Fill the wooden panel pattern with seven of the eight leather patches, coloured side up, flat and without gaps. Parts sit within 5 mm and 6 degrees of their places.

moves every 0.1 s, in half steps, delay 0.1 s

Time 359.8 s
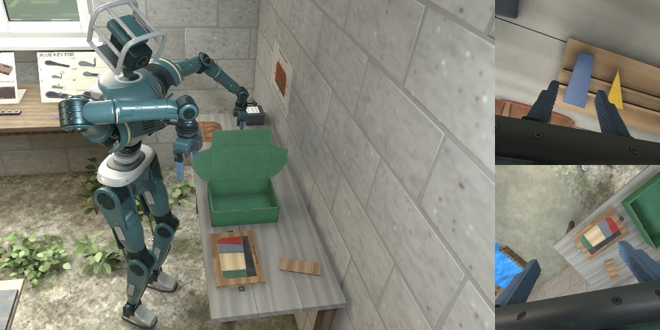C536 R466704526500600500530500596110e395647504 L513810763500600500526500403051e460707742

L498516496
L495532494
L493536492
L495528496
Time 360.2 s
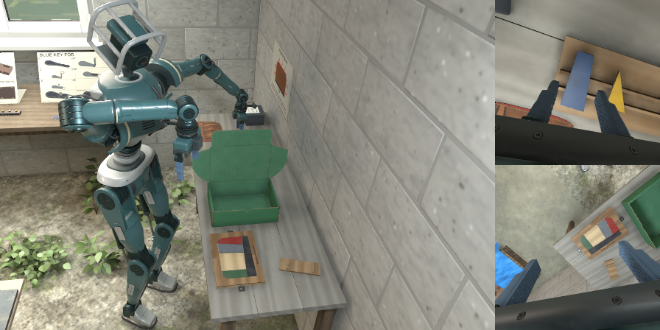C536 R466704526500600500530500596110e395647504 L513814762500600500526500403051e461708741

L497524498
L500520500
L500514500
L500506500
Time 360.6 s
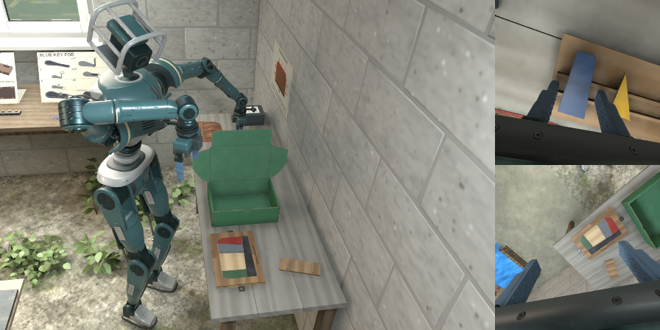C536 R466704526500600500530500596110e395647504 L512819762500600500526500403051e463712739

hold
hold
L500500500500500500479
hold
hold
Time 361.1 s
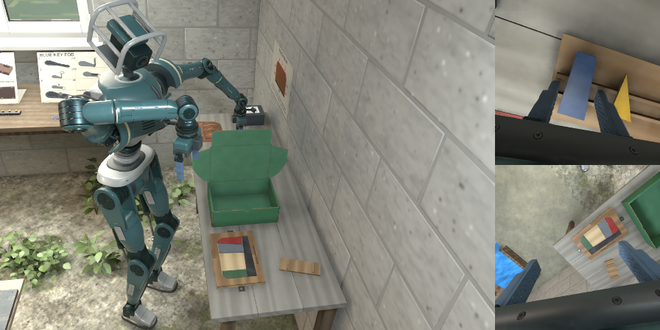C536 R466704526500600500530500596110e395647504 L512819762500600500526500403045e463712739

hold
hold
hold
L500486500500500500495
L500462500
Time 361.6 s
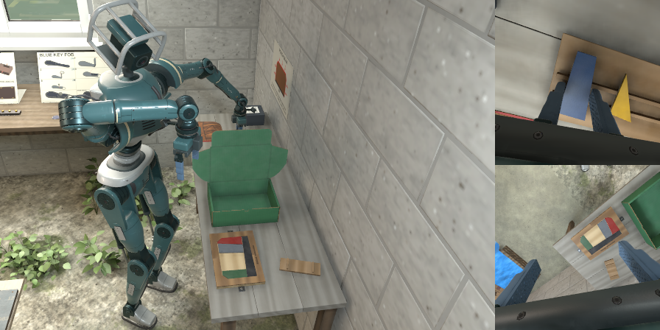C536 R466704526500600500530500596110e395647504 L512819762500600500526500403035e463712739

L500448500
L500448500
L500464500
L500484500
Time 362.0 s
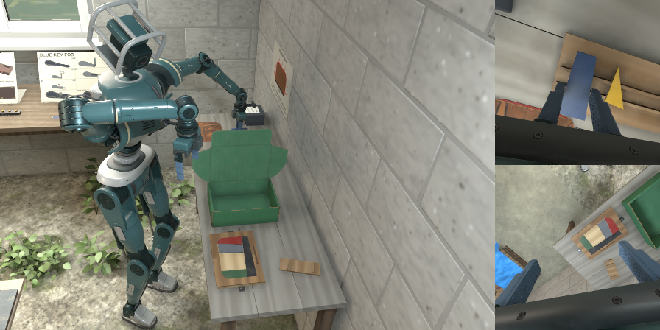C536 R466704526500600500530500596110e395647504 L512810762500600500526500403035e459706742

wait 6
L499500502
hold
hold
hold
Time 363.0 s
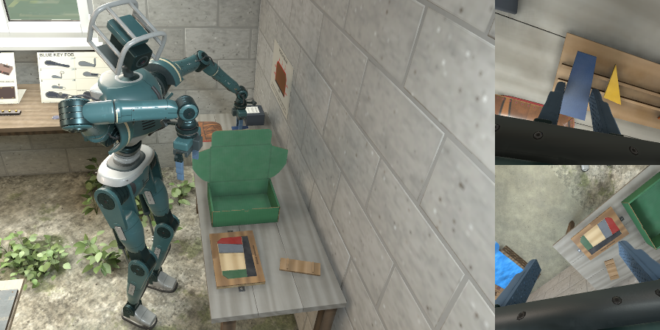C536 R466704526500600500530500596110e395647504 L512808762500600500526500403035e458705743

B501498500
B502495499
B505490498
B507484496
B510479495
